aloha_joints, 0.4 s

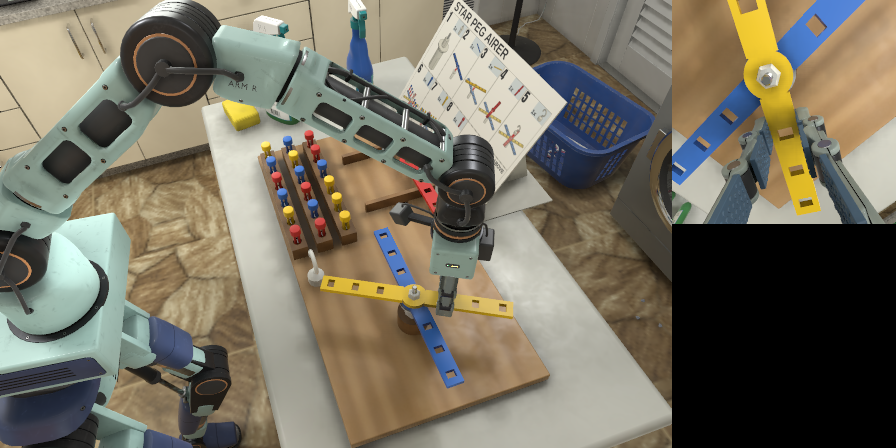R joints -4 49 -20 77 18 58 4, 619 -82 115, 0 1 -100, 39 92 1, 25. Torso joints 397. Base. Camera 419 -509 843, 6 65 -76, 98 -18 -8
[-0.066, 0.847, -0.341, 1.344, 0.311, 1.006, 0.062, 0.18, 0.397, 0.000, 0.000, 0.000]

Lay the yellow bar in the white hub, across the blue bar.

[-0.067, 0.850, -0.341, 1.345, 0.312, 1.003, 0.063, 0.29, 0.397, 0.000, 0.000, 0.000]
